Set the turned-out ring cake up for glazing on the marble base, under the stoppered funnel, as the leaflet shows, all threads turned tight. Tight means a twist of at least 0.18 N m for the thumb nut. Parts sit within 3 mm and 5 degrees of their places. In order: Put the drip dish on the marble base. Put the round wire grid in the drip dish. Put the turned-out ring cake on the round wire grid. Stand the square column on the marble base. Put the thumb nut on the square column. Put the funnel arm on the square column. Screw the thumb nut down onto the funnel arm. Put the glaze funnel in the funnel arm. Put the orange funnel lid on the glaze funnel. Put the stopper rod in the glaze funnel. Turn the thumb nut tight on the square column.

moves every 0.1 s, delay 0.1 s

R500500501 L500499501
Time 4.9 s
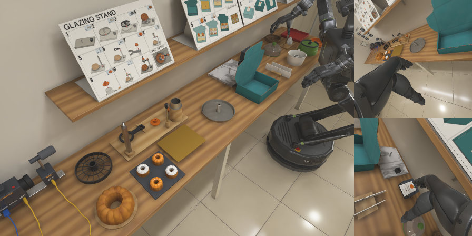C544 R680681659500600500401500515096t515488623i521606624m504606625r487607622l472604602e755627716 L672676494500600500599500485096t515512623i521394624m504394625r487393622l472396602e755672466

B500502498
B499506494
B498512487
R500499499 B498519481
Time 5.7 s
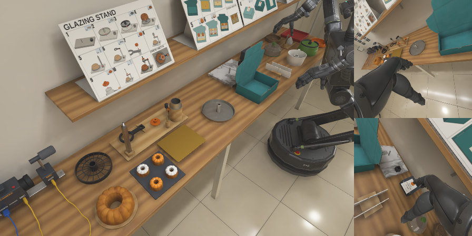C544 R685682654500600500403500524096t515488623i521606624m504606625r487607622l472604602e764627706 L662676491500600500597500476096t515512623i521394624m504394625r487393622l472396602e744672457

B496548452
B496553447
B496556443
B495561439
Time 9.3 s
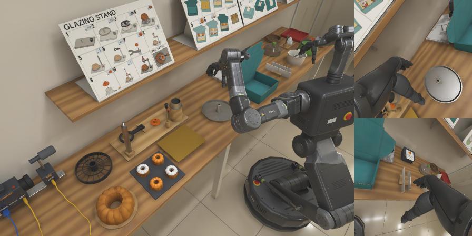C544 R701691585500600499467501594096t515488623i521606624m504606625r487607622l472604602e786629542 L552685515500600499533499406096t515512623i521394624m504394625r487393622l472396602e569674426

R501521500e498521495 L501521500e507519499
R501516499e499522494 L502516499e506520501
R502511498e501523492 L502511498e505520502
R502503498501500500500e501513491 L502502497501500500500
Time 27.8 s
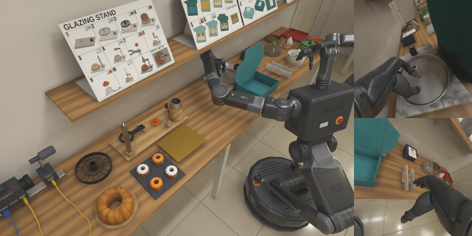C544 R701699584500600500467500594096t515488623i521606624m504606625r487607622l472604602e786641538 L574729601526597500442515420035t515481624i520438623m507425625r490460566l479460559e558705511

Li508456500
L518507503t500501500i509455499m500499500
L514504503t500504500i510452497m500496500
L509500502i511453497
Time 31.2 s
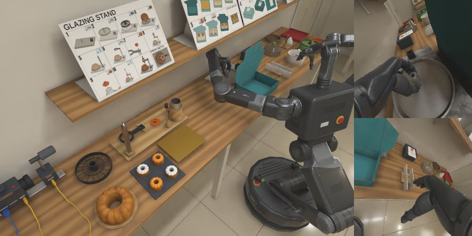C544 R701699584500600500467500594096t515488623i521606624m504606625r487607622l472604602e785640537 L584730607524597498440513421028t515475625i524433626m506431625r490460566l479461560e560706516

Lt500494500i500501500m500505500
Lt500499500m500506500
Lm500506500
Lt500491498i499507499m500503499r500500499
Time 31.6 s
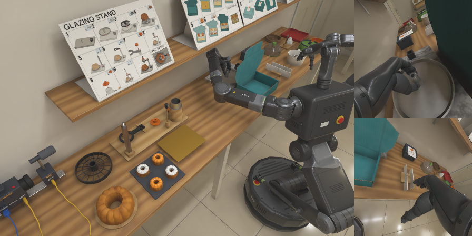C544 R701699584500600500467500594096t515488623i521606624m504606625r487607622l472604602e785640537 L584730607524597498440513421021t515472625i524434626m507437626r490460566l479461560e560706516

Lt502478493i498513496m499508495r500500497l500500498
Lt503471490i498516495m499511494
Lr500500497l501500497
Lr500500497
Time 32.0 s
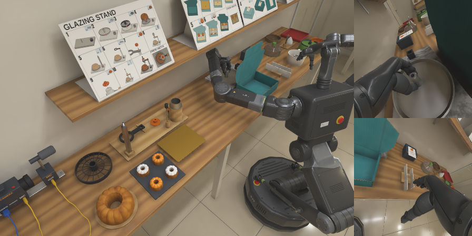C544 R701699584500600500467500594096t515488623i521606624m504606625r487607622l472604602e785640537 L584730607524597498440513421017t515470625i525436626m506439625r490460564l479461558e560706516

Lt503473490i497515495r500500497l501499497
Lt503472489m500511495r500500497
Lm500512495r500500497l500500498
Lt503471488i497516494m499512494r500499497l500500498
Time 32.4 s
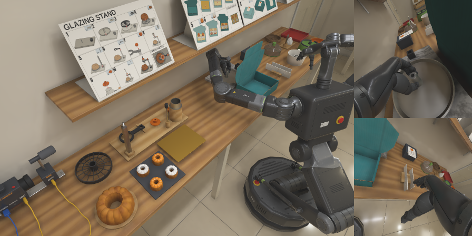C544 R701699584500600500467500594096t515488623i521606624m504606625r487607622l472604602e785640537 L584730607524597498440513421017t515470625i525436626m506439625r490460560l479460555e560706516

L500499499t503470488i496517494m499513494l500500498
L498499496r500499498l500499498
L494499493t503469488r500499498
L491499490t503469487i497518493m499514493l500499499
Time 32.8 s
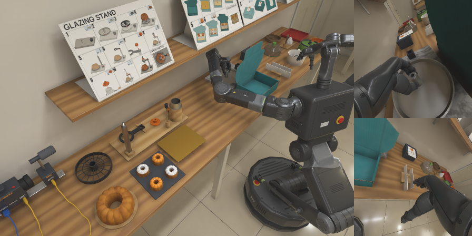C544 R702699585500600500467500594096t515488623i521606624m504606625r487607622l472604602e785640537 L583730606524597498439513422017t515469624i524435626m506438625r490459557l479460552e560706516

L486499486t504468486i497522492m499517492r500499499l500499499
L480499480i496525490m499520490r499498499
L474499474t503471486i496525492m500520491e491498480
L469499469499500500500i495529491l500499500
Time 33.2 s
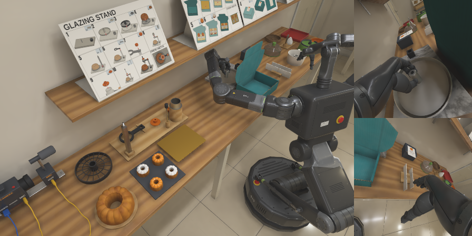C544 R703700585500600500467500594096t515488623i521606624m504606625r487607622l472604602e786640537 L581730604525597499439514422014t517458622i526425627m504431627r490457556l478459551e559707513

L466499466t502481490
L466499466t502491495m501508496
L465500468t501495497m501503499
L467500470
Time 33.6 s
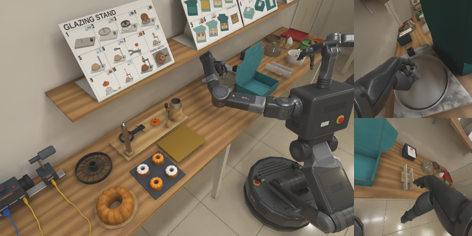C544 R702699585500600500467500594096t515488623i521606624m504606625r487607622l472604602e785640537 L571730594524597498439514422000t518444615i531413627m505452619r490457556l478458551e556706505

L468500471
L467500470
L464500467
L463500467
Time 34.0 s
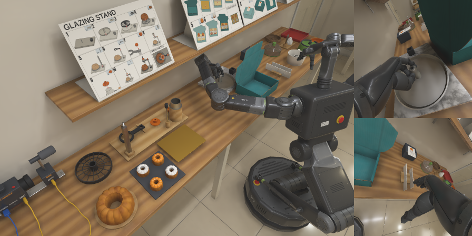C544 R702699585500600500467500594096t515488623i521606624m504606625r487607622l472604602e785640537 L563730586524597497439513422000t518443615i532411627m506452619r490457556l478458551e554707499

L465500468e496496483
L466500469
L467500469m500499500
L466501469
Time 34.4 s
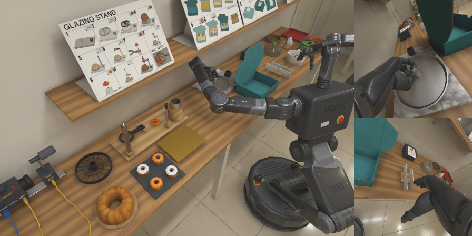C544 R702699585500600500467500594096t515488623i521606624m504606625r487607622l472604602e785640537 L554730577524597498439513422000t519442614i532410626m506454618r490457556l478458551e552706492

L465501468
L466501468
L467501469
L467501468
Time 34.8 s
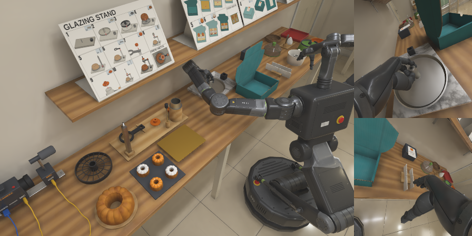C544 R702699585500600500467500594096t515488623i521606624m504606625r487607622l472604602e785640537 L545730569524597498439513422000t519441614i532409626m505453618r490457556l478458551e552706488

L465501466
L465501466
L469502471
L486501488t500495498i495519494m500503500
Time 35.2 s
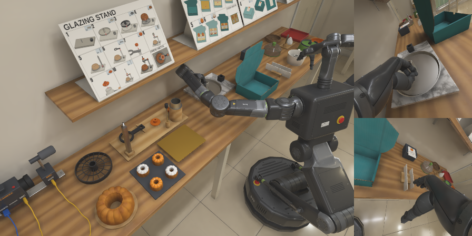C544 R701699584500600500467500594096t515488623i521606624m504606625r487607622l472604602e785640537 L533730556524597498440513421000t517442614i525441625m505453618r490457556l478458551e551705484

Lt501493497
L503497501t498519510i499501501m501491507r501503510l501503509
Lt498516509i499505500m501494506
Lt498514508i499507499m501496505
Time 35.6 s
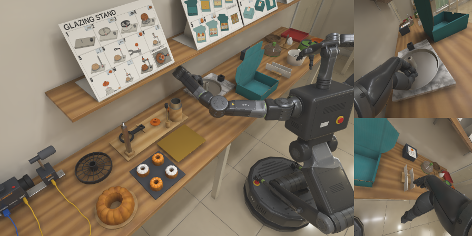C544 R701699585500600500467500594096t515488623i521606624m504606625r487607622l472604602e785640538 L532731556525597498440514422000t518446618i524441626m506452621r490459561l478460556e551705484

Lt497507504i499508499
Lt498504501i499504499m500498501r500500499l500500499
Lt498503500i499505498m500499500r500500497l500500497
L501498499500499501500i499504499m500498501r500500498l501500498
